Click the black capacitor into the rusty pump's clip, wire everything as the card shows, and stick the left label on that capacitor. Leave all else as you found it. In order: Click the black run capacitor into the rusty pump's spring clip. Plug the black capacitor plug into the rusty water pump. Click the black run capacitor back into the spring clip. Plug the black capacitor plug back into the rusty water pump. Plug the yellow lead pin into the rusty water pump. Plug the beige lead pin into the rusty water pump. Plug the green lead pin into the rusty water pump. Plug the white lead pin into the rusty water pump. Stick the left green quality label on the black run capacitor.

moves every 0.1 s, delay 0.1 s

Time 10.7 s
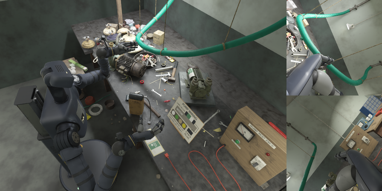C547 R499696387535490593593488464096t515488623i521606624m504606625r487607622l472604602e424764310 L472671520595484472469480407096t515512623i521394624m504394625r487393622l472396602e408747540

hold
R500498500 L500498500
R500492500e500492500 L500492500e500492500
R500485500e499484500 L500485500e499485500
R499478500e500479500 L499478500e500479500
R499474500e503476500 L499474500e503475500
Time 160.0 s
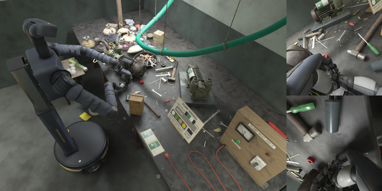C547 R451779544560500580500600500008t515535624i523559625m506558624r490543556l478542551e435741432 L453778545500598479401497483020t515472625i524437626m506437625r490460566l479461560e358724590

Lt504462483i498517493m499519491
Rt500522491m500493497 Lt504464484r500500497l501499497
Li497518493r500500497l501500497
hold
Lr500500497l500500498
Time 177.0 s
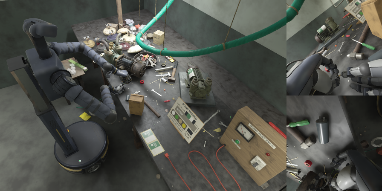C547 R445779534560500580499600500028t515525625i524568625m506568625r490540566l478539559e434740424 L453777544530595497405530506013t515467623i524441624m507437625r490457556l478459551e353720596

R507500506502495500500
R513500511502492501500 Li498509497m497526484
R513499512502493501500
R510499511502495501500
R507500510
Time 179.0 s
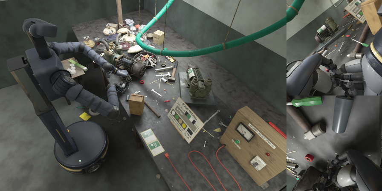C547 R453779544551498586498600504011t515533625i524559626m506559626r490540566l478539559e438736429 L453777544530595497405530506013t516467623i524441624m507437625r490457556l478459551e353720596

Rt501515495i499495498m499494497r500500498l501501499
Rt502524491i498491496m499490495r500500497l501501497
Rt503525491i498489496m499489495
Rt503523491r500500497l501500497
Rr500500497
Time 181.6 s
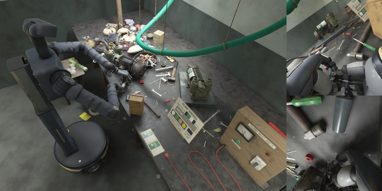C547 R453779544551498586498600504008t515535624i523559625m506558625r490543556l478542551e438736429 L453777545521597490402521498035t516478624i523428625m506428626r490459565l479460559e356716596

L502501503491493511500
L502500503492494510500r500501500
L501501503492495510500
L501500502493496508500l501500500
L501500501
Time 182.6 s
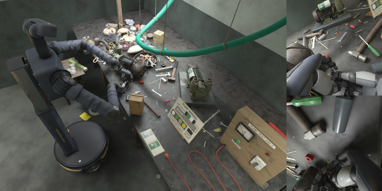C547 R453779544551498586498600504008t515535624i523559625m506558625r490543556l478542551e438736429 L454778546503596474401498483035t516478624i523428625m506428626r490460566l479461560e360712595

L499500500
Ll500499499
Rt499523491
hold
hold
Ll500501501
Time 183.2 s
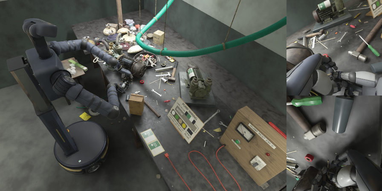C547 R453779544551498586498600504008t514535624i523558625m506558625r490543556l478542551e438736429 L453778546503596474401498483035t516478624i523428625m506428626r490460566l479460559e360712595

hold
hold
hold
hold
hold
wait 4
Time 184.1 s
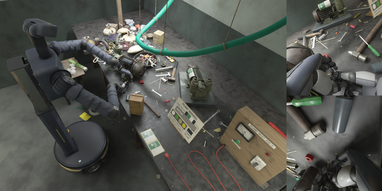C547 R453779544551498586498600504008t514535624i523558625m506559625r490543556l478542551e438736429 L453778546503596474401498483035t516478624i523428625m506428626r490460566l478461560e360712595

hold
hold
hold
hold
hold
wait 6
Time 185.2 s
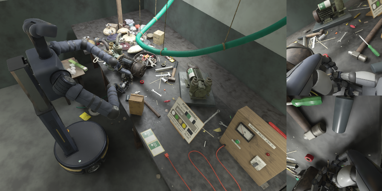C547 R453779544551498586498600504008t514535624i523558625m507559625r490543556l478542551e438736429 L453778546503596474401498483035t516478624i523428625m506428626r490460566l478461560e360712595

Lt499495500i500505500m500506500
hold
Lt500495500i500505500m500506500
Rt502523491i499490496 Lt500495500i500505500m500506500
Lt500495500i500505500m500506500
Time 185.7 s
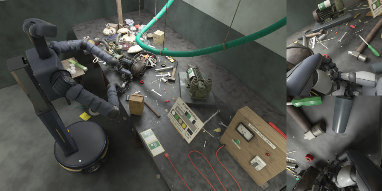C547 R453779544551498586498600504008t514535624i523558625m507559625r490543556l478542551e438736429 L453778546503596474401498483022t515472625i523434626m506436626r490460566l478461560e360712595

Lt500496500i500506500m500506499
Lt500499500i500501500m500503499
Lt501483495i499509497m500510496r500499499l500499498
Lt503469488i498516494m499517492r500500497l501500497
Lt505461482i497520492m499521489l501499497
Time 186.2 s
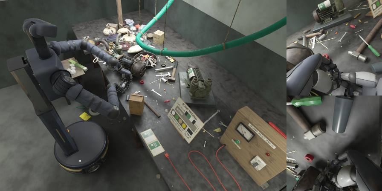C547 R453779544551498586498600504008t514535624i524558625m507559625r490543556l478542551e438736429 L453778546503596474401498483017t515470625i524438625m506438626r490460565l479461558e360712595

Lr500500497l501499497
Lr500500497
Lr500500497l500500498
Lr500500497l500500498
hold
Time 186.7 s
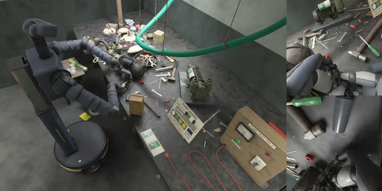C547 R453779544551498586498600504008t514535624i524558625m507558625r490543556l478542551e438736429 L453778546503596474401498483016t515469624i524438625m506438626r490460560l479460554e360712595

Lr500499497l500499498
hold
hold
Lr500499499l500499498
hold
hold
Lr499499499
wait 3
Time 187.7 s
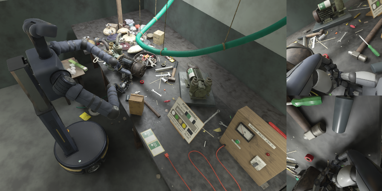C547 R453779544551498586498600504008t514535624i524558625m507558625r490543556l478542551e438736429 L453778546503596474401498483016t515469624i524438625m506438626r490458556l478458551e360712595

hold
hold
hold
hold
hold
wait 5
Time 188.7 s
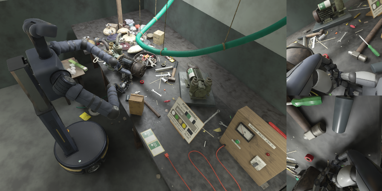C547 R453779544551498586498600504008t514535624i524558625m507558625r490543556l478542551e438736429 L453778546503596474401498483016t515469624i524438625m506438626r490458556l478458551e360712595

hold
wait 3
Rt503523491m499491496
hold
hold
hold
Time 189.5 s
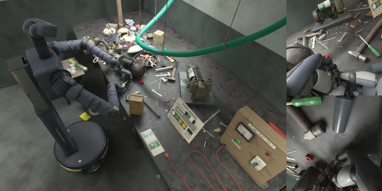C547 R453779544551498586498600504008t515535624i524558625m506559625r490543556l478542551e438736429 L453778546503596474401498483016t515469624i524438625m506438626r490458556l478458551e360712595

hold
Lt503469487i498516494m499516492r500499500
Lt501488496i499506498m500507497
Lt500501500i500499500m500499500r500501500
Lt500502500i499498500m500498500r500501500
Lt500503500i500497500m500497500
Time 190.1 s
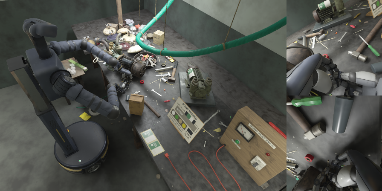C547 R453779544551498586498600504008t515535624i524558625m506558625r490543556l478542551e438736429 L453778546503596474401498483019t515471624i524437626m507437626r490458556l478458551e360712595

Lt500504500i500496500m500497500
Lt500504500i500495500m500495499r500501502l500501501
Lt500502500i500498500m500497499r500501506l501502505
Ll500502504
Ll501502504
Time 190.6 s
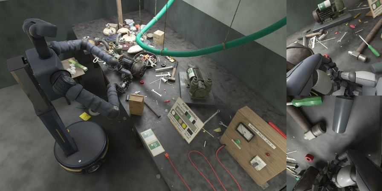C547 R453779544551498586498600504009t515535625i524558625m506558625r490543556l478542551e438736429 L453778546503596474401498483028t515475624i524432626m507432625r490459560l478460554e360712595

Lr500500502l500501504
Lr500500502l501500504
Lt500499500r500500502
L500499500503501500500r500500502
L500498500506501501500m500501500r500500502
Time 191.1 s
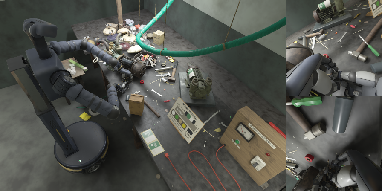C547 R453779544551498586498600504009t515535625i524558625m506558625r490543556l478542551e438736429 L453778546503597474401498483028t515475624i524432626m507432625r490459564l479461559e360712595

L500498499507500501500
L500498499507500501500
hold
hold
hold
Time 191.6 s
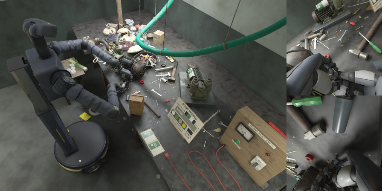C547 R453779544551498586498600504009t515535625i524558625m506558625r490543556l478542551e438736429 L453777546501599484401499484027t515474624i524432626m507432625r490459566l479461559e363710594

Lt500495500i500506500m500505500
hold
Lt500495500i500506500m500505500
Lt500498499i500502499m499501499
Lt501484495i498509497m499508497r500500499l500500499
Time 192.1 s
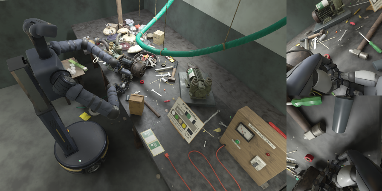C547 R453779544551498586498600504009t515535625i524558625m506558625r490543556l478542551e438736429 L453777546501599484401499484019t515471625i524437626m507436626r490459566l479461559e363710594

L500500500501500500500t503471488i497515494m499514493r500500497l500500497
Rt501523491m499492497 Lt504464484i497519493m499518492
Lm499517492r500500497
Li497519493r500500497l501499498
Lt505465484l501499498
